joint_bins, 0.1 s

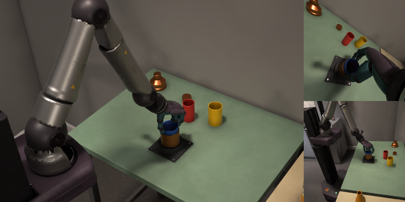R joints -3 37 -8 122 -18 -16 19, 510 -6 102, -1 0 -100, 100 -1 -1, 56, tips 16 9 124, 24 81 125, 6 79 126, -10 43 56, -22 42 51. Torso joints 739. Base. Camera -317 -951 1183, 49 62 -61, 75 -66 -7

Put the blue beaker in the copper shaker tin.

135 126 135 120 123 138 130 188 128 124 128 128 133 128 128 134 128 128 127 130 128 127 129 128 128 128 128
